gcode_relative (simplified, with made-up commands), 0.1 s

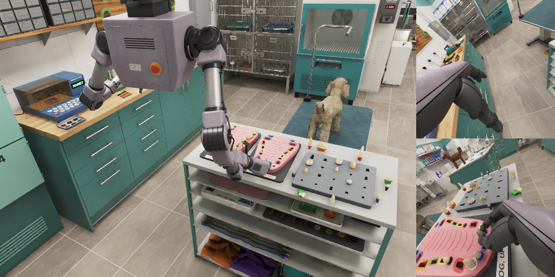R 205 -418 65, 86 -3 -51, -15 -97 -20, 2, tips 15 33 124, 21 57 126, 5 44 67, -12 42 59, -28 39 54. L 445 380 298, 0 0 -100, -100 0 0, 96, tips 15 12 123, 26 -105 124, 5 -106 125, -16 -106 122, -40 -102 103. Base. Camera -958 -610 922, 79 33 -52, 36 -93 -5

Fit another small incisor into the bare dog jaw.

T1 G91 G1 X-0.2 Y0.4 Z-2.8 A-0.3 B0.6 C-0.3 S0.5
